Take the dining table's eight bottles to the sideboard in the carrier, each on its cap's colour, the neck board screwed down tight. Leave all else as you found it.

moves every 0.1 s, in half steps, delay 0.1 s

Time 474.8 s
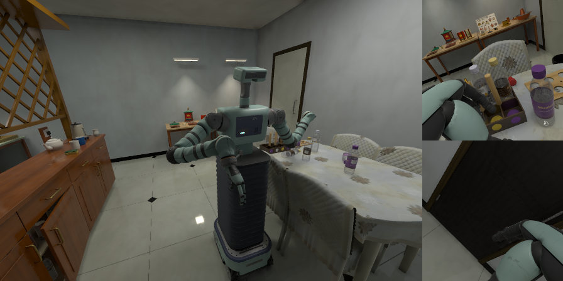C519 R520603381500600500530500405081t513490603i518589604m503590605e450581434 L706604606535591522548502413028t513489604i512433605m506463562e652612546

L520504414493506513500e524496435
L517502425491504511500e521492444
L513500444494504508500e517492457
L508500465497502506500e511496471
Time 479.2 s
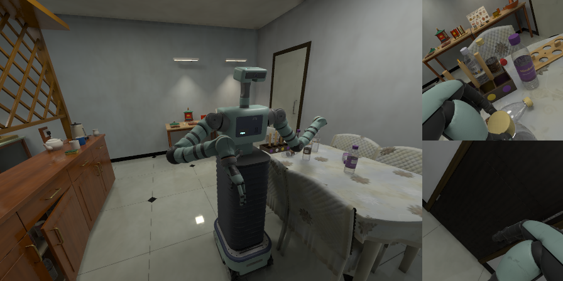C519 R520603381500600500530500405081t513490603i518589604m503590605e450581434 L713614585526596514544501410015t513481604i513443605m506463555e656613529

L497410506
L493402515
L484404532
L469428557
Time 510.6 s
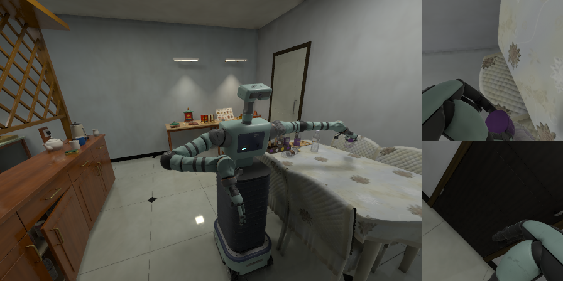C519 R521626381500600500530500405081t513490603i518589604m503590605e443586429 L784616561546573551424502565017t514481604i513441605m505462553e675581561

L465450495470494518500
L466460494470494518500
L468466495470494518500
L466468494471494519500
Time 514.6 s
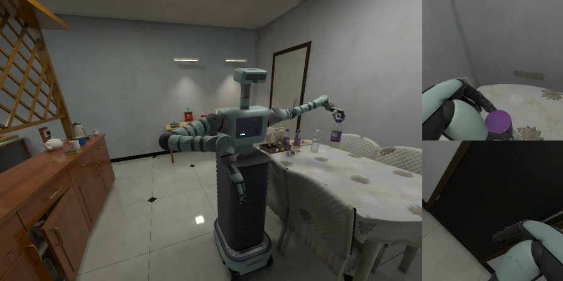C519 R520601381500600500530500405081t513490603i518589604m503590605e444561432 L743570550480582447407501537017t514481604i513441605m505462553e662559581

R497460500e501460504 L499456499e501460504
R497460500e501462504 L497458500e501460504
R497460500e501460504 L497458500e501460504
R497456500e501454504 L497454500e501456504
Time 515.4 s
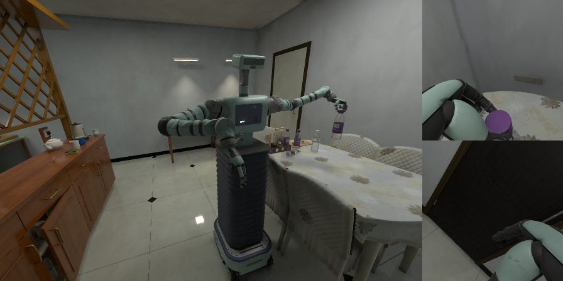C519 R521582381500600500530500405081t513490603i518589604m503590605e445540433 L743551550480582447407501537017t514481604i513441605m505462553e662539583

R499482499e501478501 L497480497e497478500
R499494499e499490501
L497496500
hold
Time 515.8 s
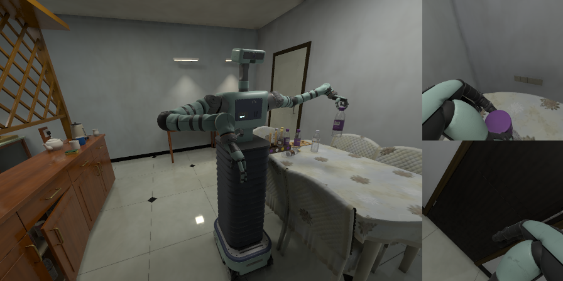C519 R521580381500600500530500405081t513490603i518589604m503590605e445537433 L743548550480583447407501537017t514481604i513441605m505462553e662536583

hold
hold
hold
B499500500
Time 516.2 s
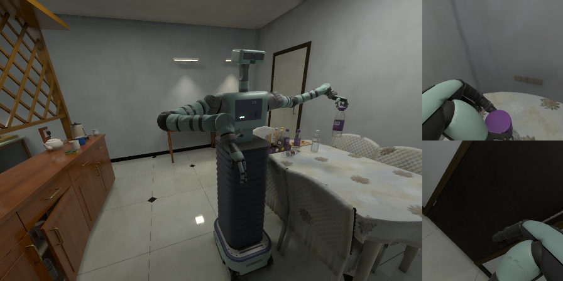C519 R521580381500600500530500405081t513490603i518589604m503590605e445537433 L743548550480583447407500537017t514481604i513441605m505462553e662536583

B497500500
B496500500
B495499500
B493499500
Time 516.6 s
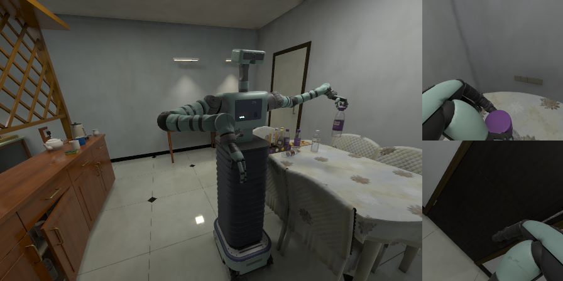C519 R520580381500600501530500405081t513490603i518589604m503590605e445537434 L743548550480583447407500537017t514481604i513441605m505462553e662536584

B492499499
B491499499
B491499500
B490499500
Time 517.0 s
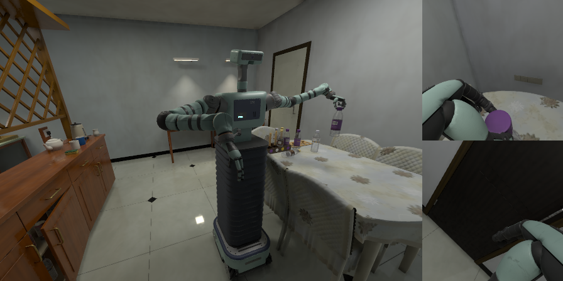C519 R518580385500600500530500405081t513490603i518589604m503590605e443537439 L741548554480583447407501537017t514481604i513441605m505462553e660536588

B490499500
B490499500
B491499499
B491499499
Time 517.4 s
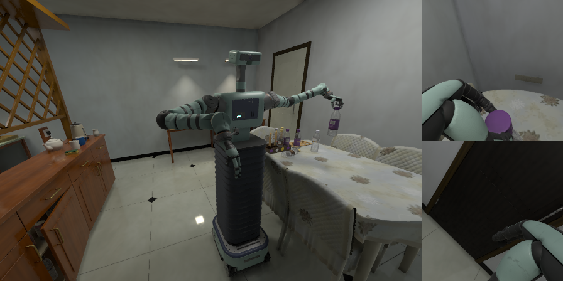C519 R517579389500600500530500405081t513490603i518589604m503590605e441537442 L740548557480583447407501537017t514481604i513441605m505462553e659536591

B492499500
B493500500
B494500500
B496499500
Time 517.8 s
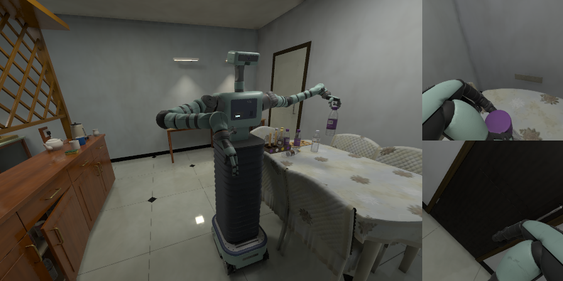C519 R515579393500600500530500404081t513490603i518589604m503590605e440537445 L738548561480582447407501537017t514481604i513441605m505462553e657536594

B497499500
hold
hold
B499500500
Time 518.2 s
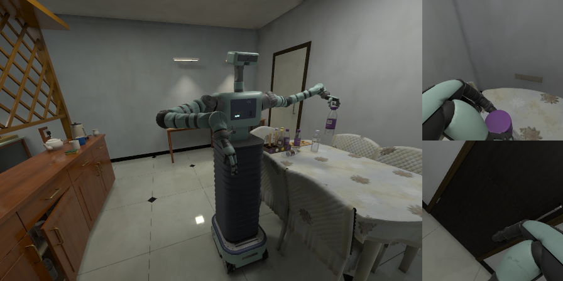C519 R514579394500600500530500404081t513490603i518589604m503590605e439537447 L738548562480582447407501537017t514481604i513441605m505462553e657536595

B497500500
B495500499
B493500499
B492499500
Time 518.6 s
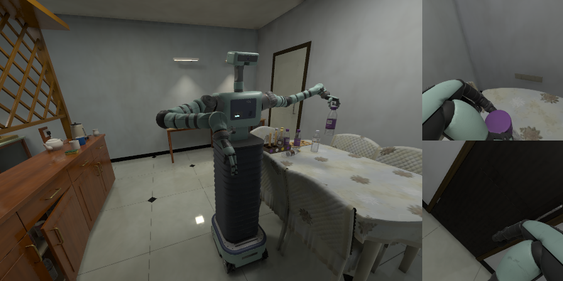C519 R514580394500600501530501404081t513490603i518589604m503590605e439537448 L738548562479583448407500537017t514481604i513441605m505462553e656536596

B492499500
B491499500
B490499500
B490499499
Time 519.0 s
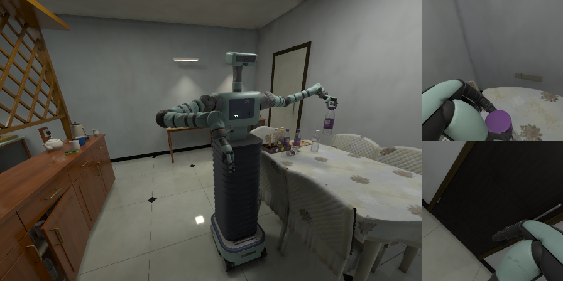C519 R512579399500600500530500404081t513490603i518589604m503590605e437537452 L736548567479583447407501537017t514481604i513441605m505462553e655536601

B490499499
Lt500485496 B490499500
B491499500
B492499500
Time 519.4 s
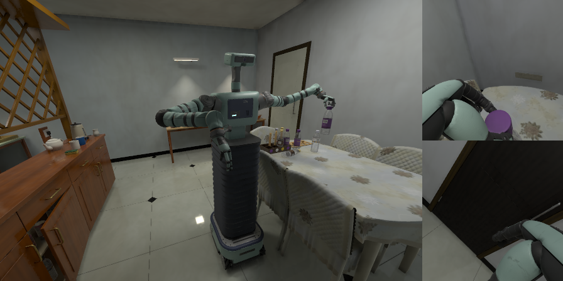C519 R511579402500600500529500404081t513490603i518589604m503590605e435537456 L734548570479583447407501537017t514481604i513441605m505462553e653536604

B493499500
B494499500
B495500499
B496500499
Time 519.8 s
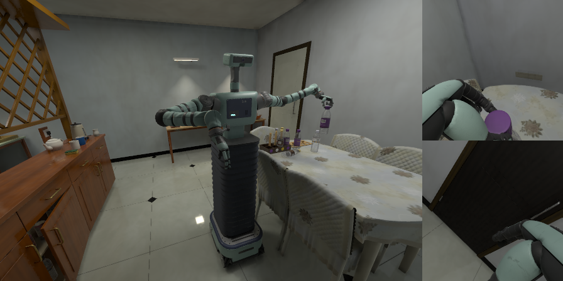C519 R509579406500600500529500404081t513490603i518589604m503590605e434537459 L733548573479582447407501537017t513481604i513441605m505462553e652536606

hold
B498500500
B494499500
B486498500
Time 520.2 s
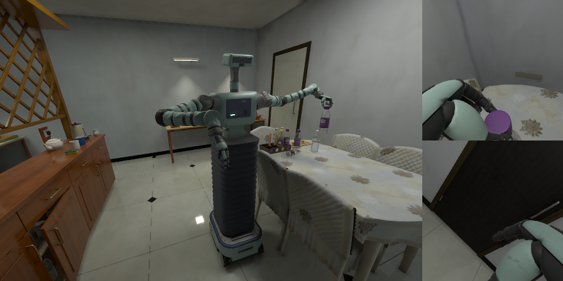C519 R509579407500600500529500404081t513490603i518589604m503590605e433537460 L733548574479582447407501537017t513481604i513441605m505462553e652536608

B478498499
B471498499
L493496515499500499500 B463496499
B456495498
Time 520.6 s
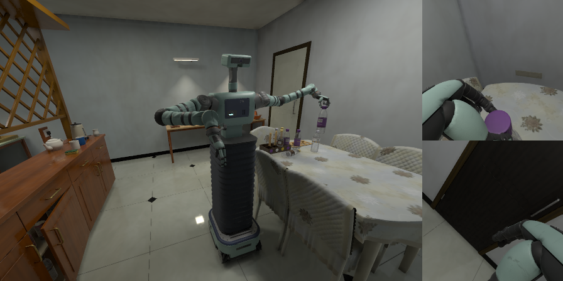C519 R504580416500600501529501404081t513490603i518589604m503590605e427537473 L729548583479583448407500538017t513481604i513441605m505462553e646536620

B451495498
B446495498
Lt502485496 B441495498
B437494497
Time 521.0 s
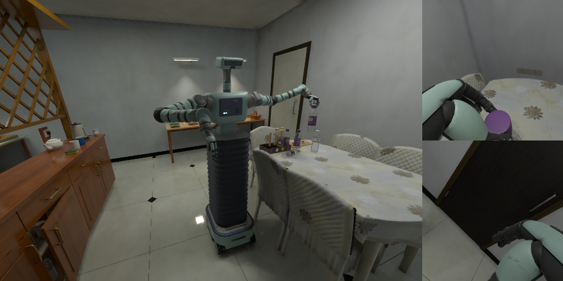C519 R496579435500600501528500404081t513490603i518589604m503590605e421537489 L721548600479583448408501538017t513481604i513441605m505462553e640536635

B434493497
B432493497
B431493498
B431493498
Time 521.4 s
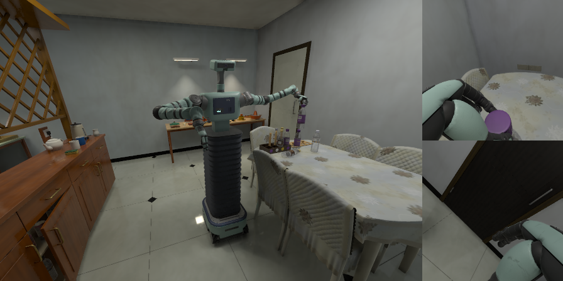C519 R483579463500600500528500404081t513490603i518589604m503590605e409537517 L710548626479583448408501539017t513481604i513441605m505462553e630536661

B432494497
B434494497
B438494498
B441494498
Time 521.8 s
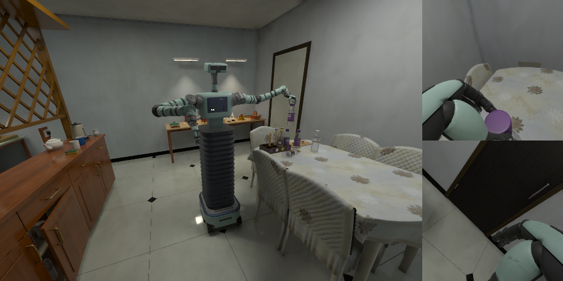C519 R471579492500600500527500404081t513490603i518589604m503590605e397537546 L699548653478583448408501540017t513481604i513441605m505462553e619536689

B446495498
B451495498
B457496498
B464497498
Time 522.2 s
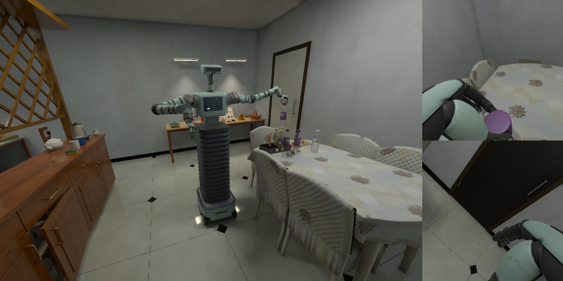C519 R461579515500600500526500404081t513490603i518589604m503590605e388537570 L690548675478582448408501540017t513481604i513441605m505462553e610536711

B471497499
B479497499
B487499499
B494500500
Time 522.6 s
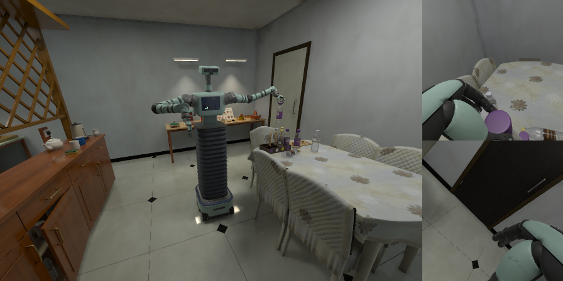C519 R456579528500600500526500403081t513490603i518589604m503590605e383537583 L685548687478582448409501541017t513481604i513441605m505462553e606536723

B497503501
B495510501
B490519502
B484527503
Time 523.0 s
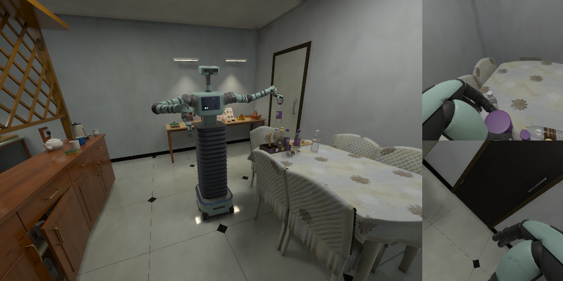C519 R456580529501600501526501403081t513490603i518589604m503590605e384537586 L686547688478583449409501541017t513481604i513441605m505462553e607536726

B480534503
B477540504
B474546505
B471550505
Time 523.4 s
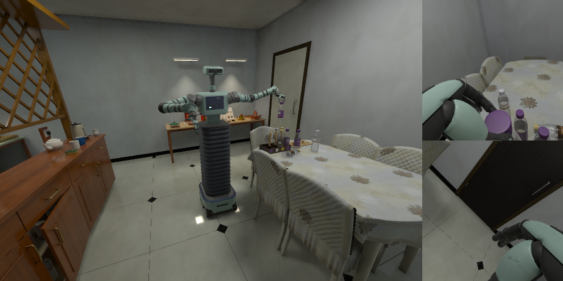C519 R470579542500600500527500404081t513490603i518589604m503590605e396537597 L698547703479583448408501540017t513481604i513441605m505462553e618536739

Lt503485496 B469554505
B467556505
B466558506
B466558506
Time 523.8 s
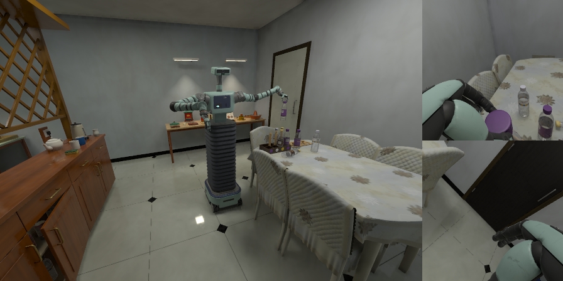C519 R491580560500600501528501404081t513490603i518589604m503590605e416537615 L716548726479583448408501538016t514481604i513441605m505462553e636536761

B467558506
B468555505
B470552505
B472548505
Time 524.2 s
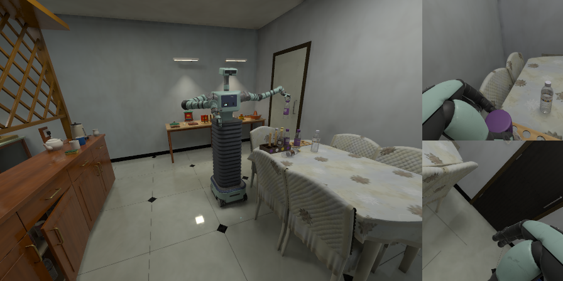C519 R514579583500600500530500405081t513490603i518589604m503590605e438537634 L737548752480582447407501536016t515481604i513441605m505462553e655536784

Lt500485496 B475543505
B479537504
B483530503
B487523502
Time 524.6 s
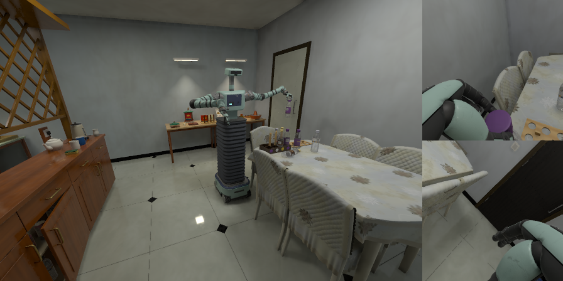C519 R531579599500600500532500405081t513490603i518589604m503590605e454537650 L751548772481582447406501535016t515481604i513441605m505462553e668536803

B491515501
B495507501
hold
hold
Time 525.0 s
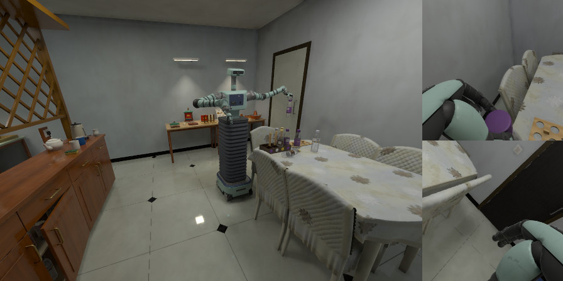C519 R537579605500600500532500405081t513490603i518589604m503590605e460537656 L756548779481582447406501535016t514481604i513441605m505462553e673536810

hold
hold
hold
hold
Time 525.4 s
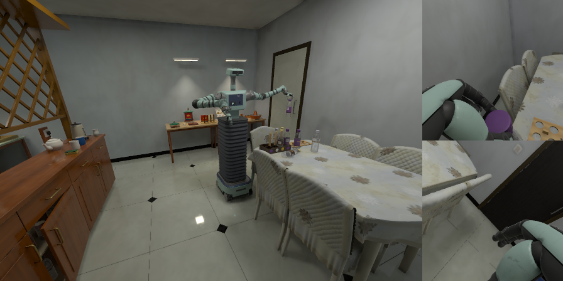C519 R536580604500600501532500405081t513490603i518589604m503590605e460537655 L755547778481583447406501535016t514481604i513441605m505462553e674536810

hold
hold
hold
hold
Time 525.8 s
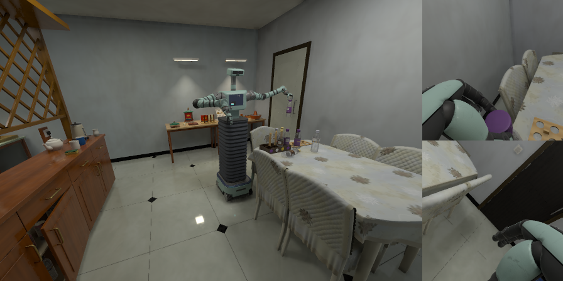C519 R537579605500600500532500405081t513490603i518589604m503590605e460537655 L756548778481583447406501535016t514481604i513441605m505462553e674536810

hold
R500498500
Lt499485497
hold
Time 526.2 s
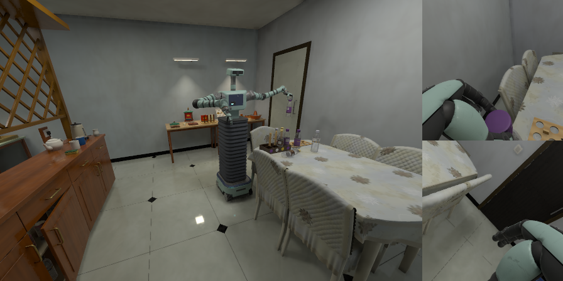C519 R537579604500600500532500405081t513490603i518589604m503590605e460537655 L756548778481583447406501535016t514481604i513441605m505462553e674536810

hold
hold
hold
Lt502485496
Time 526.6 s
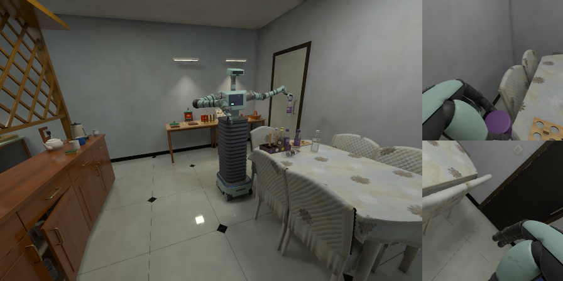C519 R537579605500600500532500405081t513490603i518589604m503590605e460537655 L756548778481583447406501535017t512481604i513441605m505462553e674536810

hold
hold
hold
hold
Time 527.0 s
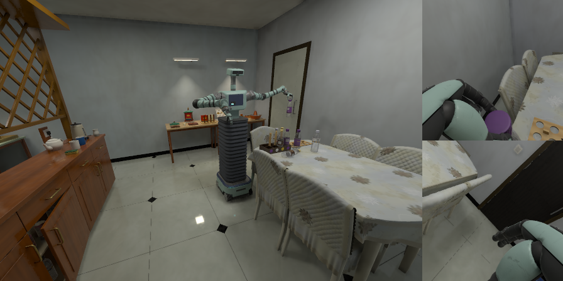C519 R537579605500600500532500405081t513490603i518589604m503590605e460537655 L756548778481583447406501535017t512481604i513441605m505462553e674536810

L496496498
L486496486500504500500
L475496468500510500500
L460498450500518500500e496528498
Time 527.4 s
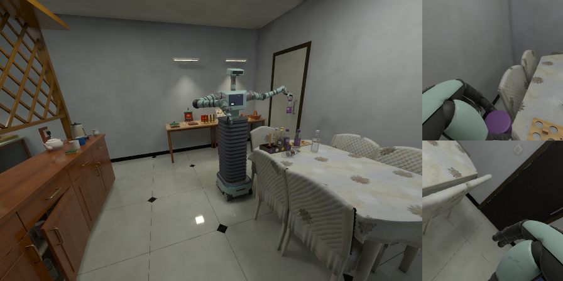C519 R537579605500600500532500405081t513490603i518589604m503590605e460537655 L754548776480583447407501537017t513481604i513441605m505462553e673537810

L448498434500524500500e494534497
L441498424500526500500e493524501
L437498419500528500500e496516501
L434496416500530500500e499512499
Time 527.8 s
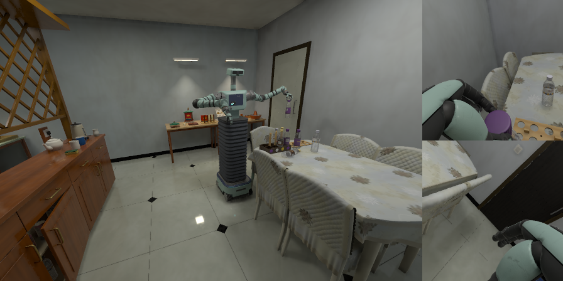C519 R537579605500600500532500405081t513490603i518589604m503590605e460537655 L744548763473583451413501550017t513481604i513441605m505462553e671542810

L434498416500530503500t503485496e503508494
L434498416499530501500
L435496418499530501500
L435498418500530500500
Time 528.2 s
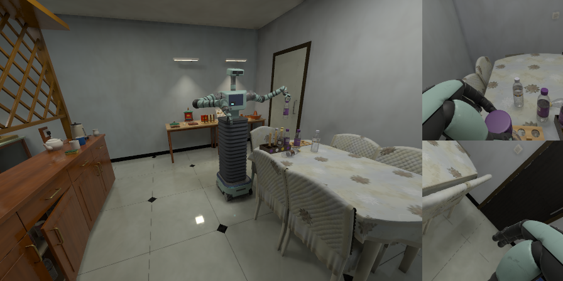C519 R537579604500600500532500405081t513490603i518589604m503590605e460537655 L730549745463583459427501568016t514481604i513441605m505462553e672545810

L436498415500530500500
L436498415499530501500
L434498416499530501500
L434498416500528500500
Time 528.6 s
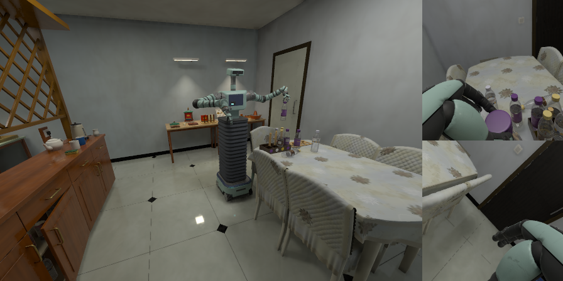C519 R537579604500600500532500405081t513490603i518589604m503590605e460537655 L716549727454583469444500583016t514481604i513441605m505462553e676544806

L434496416500528500500
L435496418499530501500
L435498418499530501500e535488450
L434498416500528500500e537484443
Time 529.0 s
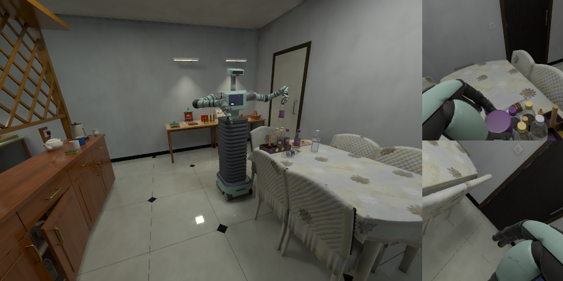C519 R537579604500600500532500405081t513490603i518589604m503590605e460537655 L702549709448583480464500593016t514481604i513441605m505462553e683541798

L434496416500528500500
L434496416499528501500
L433496415499528501500
L434498416499528499500
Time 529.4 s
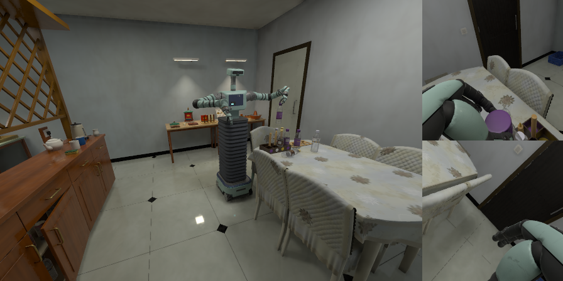C519 R537579604500600500532500405081t513490603i518589604m503590605e460537655 L686550688444583494488499599016t514481604i513441605m505462553e693533780

Re499500501 L435498418499528499500t500485496e526468411
L437498419499528501500e522502399
L435496418499526501500e515530389
L434496416497526500500
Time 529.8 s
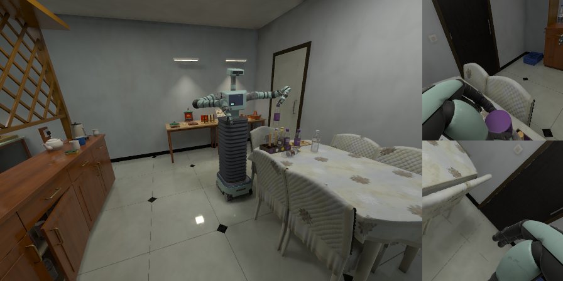C519 R537579604500600500532500405081t513490603i518589604m503590605e460538655 L673550672444583506507498600016t514481604i513441605m505462553e697529764

L434494416497528500500
L433498418499528499500
L433500418499528499500
L434512419500528500500
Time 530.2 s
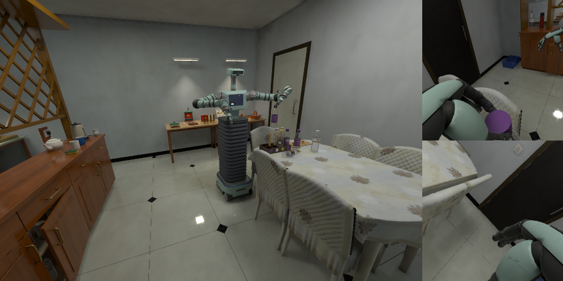C519 R537580604500600500532500405081t513490603i518589604m503590605e460537656 L659551654447583517529498596016t513481604i513441605m505462553e696537737

L438530426499524499500
L455554447497516500500
L474572470497510500500
L489582488
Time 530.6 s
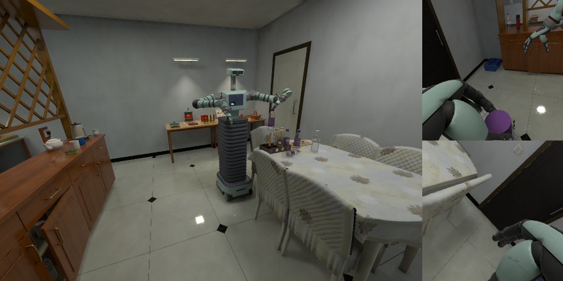C519 R536580604500600501532500405081t513490603i518589604m503590605e460537656 L647558638451583527546498589016t513481604i513441605m505462553e688543716

L497584500
L501584504500500500500
L501582501
L499580501
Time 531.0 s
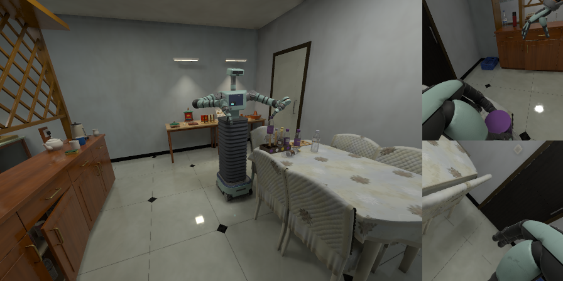C519 R537579604500600500532500405081t513490603i518589604m503590605e460537656 L646577637451583528548499588016t513481604i513441605m505462553e684553716

L499574501
L500558503
L500538503
L500516503
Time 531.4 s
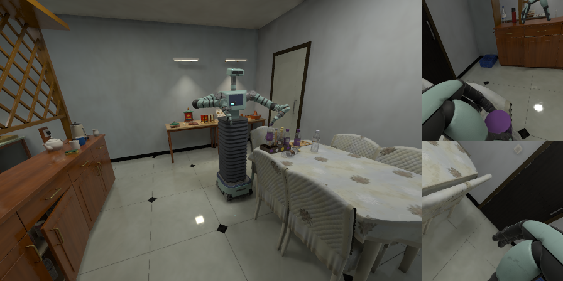C519 R537580604500600501532500405081t513490603i518589604m503590605e460537656 L645594636451583528548499588016t513481604i513441605m505462553e681561717

L500502503
hold
hold
hold
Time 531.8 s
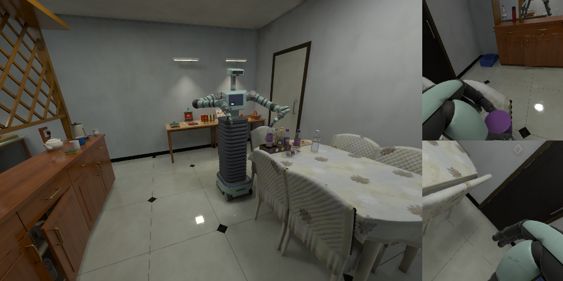C519 R537579604500600500532500405081t513490603i518589604m503590605e460537656 L646596636451583528548499588016t513481604i513441605m505462553e680563717

hold
hold
L503496503
hold
hold
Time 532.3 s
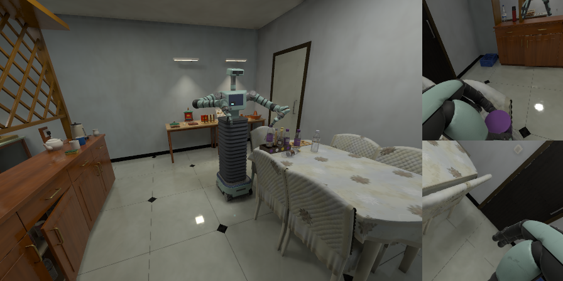C519 R537580604500600501532500405081t513490603i518589604m503590605e460537656 L646596636451583528548499588016t513481604i513441605m505462553e680563717

hold
L497506506497500500500
L496516510494500500500
L497522508
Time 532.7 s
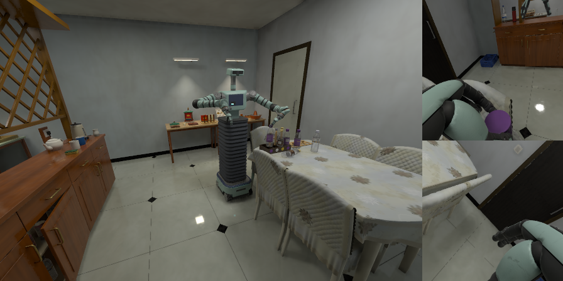C519 R537580604500600501532500405081t513490603i518589604m503590605e460537656 L646598637451583527548500588016t513481604i513441605m505462553e680563717

L498526504
L500530503
L500534503
L499538501
